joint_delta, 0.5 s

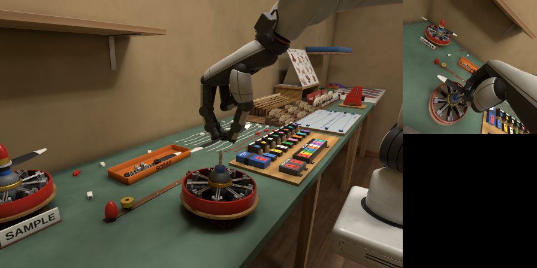R joints -60 -7 106 -58 78 50, 396 371 175, 0 -1 -100, 100 -1 0, 14, tips 22 48 176, 34 82 178, 8 84 178, -15 61 80, -31 59 72. Torso joints 327. Base. Camera 111 821 334, 59 -76 -29, -79 -62 1

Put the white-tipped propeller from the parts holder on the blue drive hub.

R497513499503492512486t502514496i498492498m500494498r500500499l501500500 B500500500
